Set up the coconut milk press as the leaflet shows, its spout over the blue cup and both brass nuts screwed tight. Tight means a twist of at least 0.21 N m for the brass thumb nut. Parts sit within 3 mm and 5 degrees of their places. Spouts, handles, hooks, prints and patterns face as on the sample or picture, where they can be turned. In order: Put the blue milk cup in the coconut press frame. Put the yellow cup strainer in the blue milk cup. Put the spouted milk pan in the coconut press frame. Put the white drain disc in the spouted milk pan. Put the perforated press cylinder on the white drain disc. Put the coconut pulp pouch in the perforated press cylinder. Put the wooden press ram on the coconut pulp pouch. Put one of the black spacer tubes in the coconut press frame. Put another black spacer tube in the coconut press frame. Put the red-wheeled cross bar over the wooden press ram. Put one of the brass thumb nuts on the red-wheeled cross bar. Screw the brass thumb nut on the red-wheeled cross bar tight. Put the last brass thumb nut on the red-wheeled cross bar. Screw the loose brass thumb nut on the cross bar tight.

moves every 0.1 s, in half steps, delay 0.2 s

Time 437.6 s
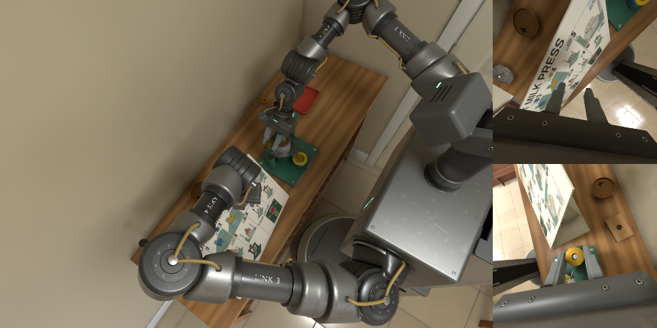C565 R495734373467586462424500565031e560649438 L475718317500600500599500487035e454627263

R502500499500500500510
R502500499500500500509
hold
hold
hold
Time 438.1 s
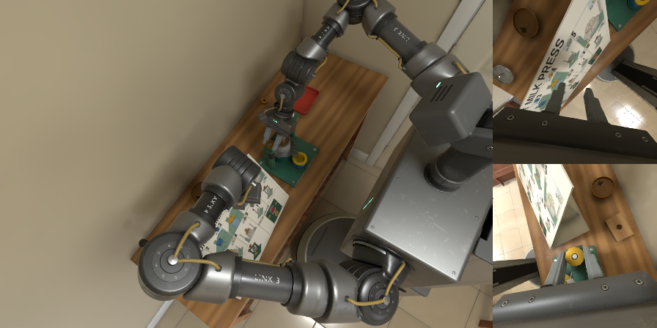C565 R495734373467586462424500565040e560649438 L475718317500600500599500487035e454627263

R500500500505500496500
R500500500509500492500
R500502500517500486500
R500502500521500482500
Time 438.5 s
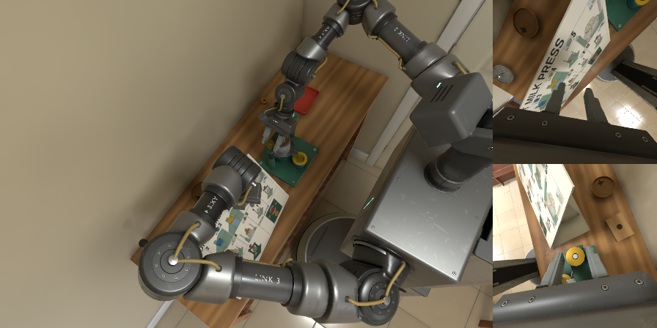C565 R495735373468588463424500565040e558648436 L475718317500600500599500487035e454627263

R501502502526500478500
R501502502527500477500
R503502503529500475500
R503502503529500475500e446464420
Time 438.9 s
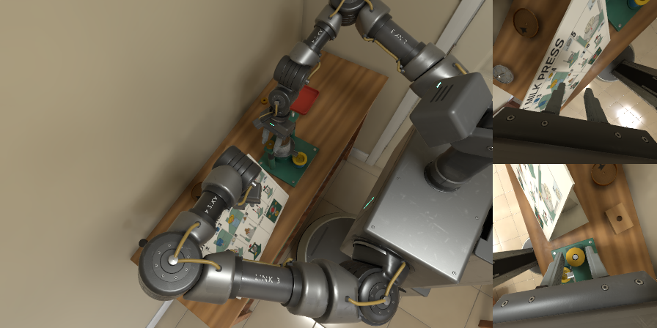C565 R495735373480595477424500565040e548641426 L475718317500600500599500487035e454627263

R501502502524500479500
R501502502520500483500
R501500502514500488500
R501500502509500492500
